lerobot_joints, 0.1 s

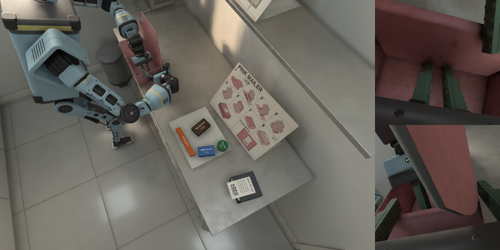R joints 48 38 -42 79 -54 78 -85, 428 -138 78, -24 95 -20, 96 20 -19, 110. L joints 86 10 -99 93 -115 50 -1, 394 -112 19, 2 -47 -88, -100 -4 0, 16. Torso joints 453. Base. Camera 243 -1005 1071, 19 39 -90, 90 -44 0
{"right_j1.pos": 48.3, "right_j2.pos": 37.8, "right_j3.pos": -41.8, "right_j4.pos": 79.4, "right_j5.pos": -54.1, "right_j6.pos": 78.3, "right_j7.pos": -85.2, "right_grip.pos": 100, "left_j1.pos": 86.0, "left_j2.pos": 10.5, "left_j3.pos": -99.0, "left_j4.pos": 92.8, "left_j5.pos": -115.4, "left_j6.pos": 50.3, "left_j7.pos": -1.0, "left_grip.pos": 14, "t1.pos": 452.6, "forward.pos": 0.0, "left.pos": 0.0, "turn_left.pos": 0.0}

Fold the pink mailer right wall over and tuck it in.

{"right_j1.pos": 47.9, "right_j2.pos": 37.6, "right_j3.pos": -41.8, "right_j4.pos": 78.9, "right_j5.pos": -55.4, "right_j6.pos": 77.9, "right_j7.pos": -87.9, "right_grip.pos": 100, "left_j1.pos": 85.2, "left_j2.pos": 9.7, "left_j3.pos": -99.3, "left_j4.pos": 91.2, "left_j5.pos": -115.8, "left_j6.pos": 49.7, "left_j7.pos": -1.6, "left_grip.pos": 14, "t1.pos": 451.7, "forward.pos": -0.2, "left.pos": -0.2, "turn_left.pos": 0.0}
